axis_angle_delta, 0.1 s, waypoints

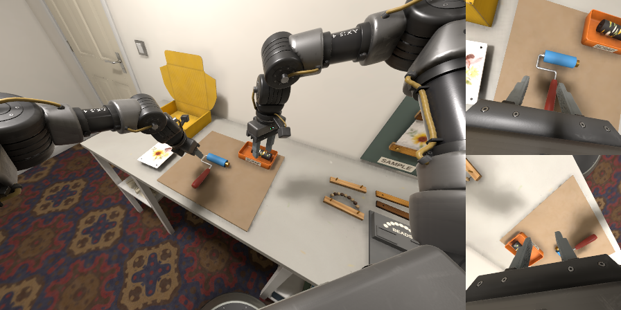R 504 -232 1029, 0 0 -100, -30 95 0, 46. L 667 -8 930, 33 -33 -88, -71 -70 0, 56. Base. Head -16 44. Camera 129 -22 1413, 69 -20 -69, -27 -96 0

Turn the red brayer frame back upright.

right position: 0.0 0.0 0.1; rotation: 0.42 -0.40 -0.81 0.7
left position: 1.0 1.2 1.6; rotation: -0.53 0.69 -0.49 0.3
base: 0.0 0.0 0.0
head: 0.7 -0.2
